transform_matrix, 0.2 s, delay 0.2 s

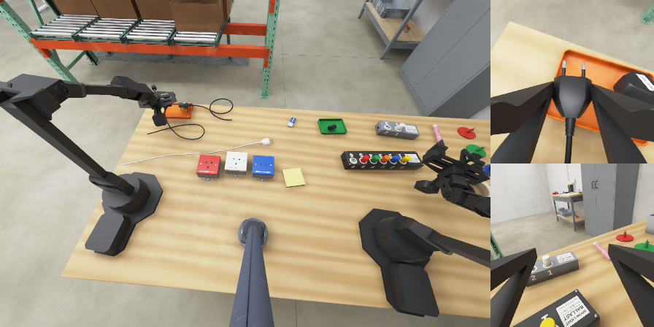R 345 -603 178, 93 -36 -11, -37 -93 -6, 66. L 497 494 69, 56 20 -80, 37 -93 3, 34. Camera -94 11 652, 50 8 -86, 16 -99 0
right matrix: 0.076 -0.366 0.927 0.345 -0.097 -0.928 -0.358 -0.603 0.992 -0.063 -0.107 0.178; gripper: 0.066
left matrix: 0.740 0.369 0.562 0.497 0.312 -0.929 0.199 0.494 0.596 0.028 -0.803 0.069; gripper: 0.034

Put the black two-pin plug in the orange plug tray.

right matrix: 0.077 -0.366 0.928 0.345 -0.097 -0.929 -0.358 -0.603 0.992 -0.063 -0.107 0.178
left matrix: 0.746 0.366 0.556 0.500 0.306 -0.930 0.202 0.495 0.591 0.019 -0.807 0.064; gripper: 0.029
